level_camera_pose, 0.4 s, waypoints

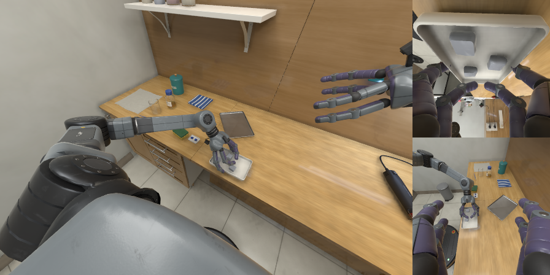R 356 229 364, -70 53 48, 56 0 83, 151, tips 22 -87 176, 22 87 176, -22 87 176, -22 -87 176. L 134 623 391, 54 77 -34, 53 0 85, 123, tips 22 70 175, 22 -72 175, -22 -16 170, -22 16 170. Camera 674, 0 75 66, 100 0 0
R589557341430553548556500583151t500500500i500500500m500500500r500500500 L533656348554577466553500585123t500500500i500500500m500500500r500500500

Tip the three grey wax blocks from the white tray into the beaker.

L533653347554577466553500585110t500489502i500523501m500469506r500531506
